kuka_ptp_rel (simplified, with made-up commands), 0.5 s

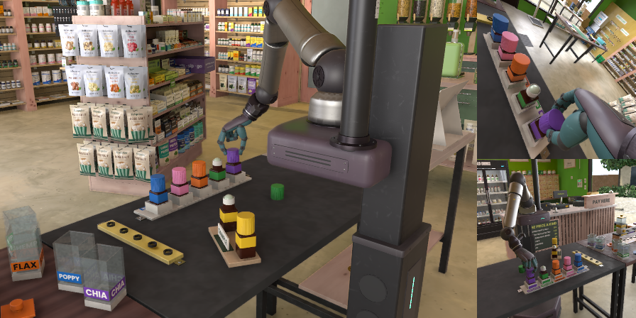R joints 30 64 -8 79 -109 -44 59, 581 -232 114, 1 0 -100, 85 53 1, 35, tips 14 22 124, 24 72 125, 6 71 125, -9 40 61, -21 40 55. Torso joints 831. Base. Camera -442 946 582, 62 -73 -30, -76 -65 0

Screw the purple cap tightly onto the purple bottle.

PTP_REL {A1 -11.27, A2 -3.07, A3 -5.25, A4 10.22, A5 52.96, A6 17.95, A7 -12.50}
GRIP(20.1)
SET_ring({ring_x -0.9, ring_y 0.9, ring_z -2.9})
SET_little({little_x -0.3, little_y 1.3, little_z -2.5})
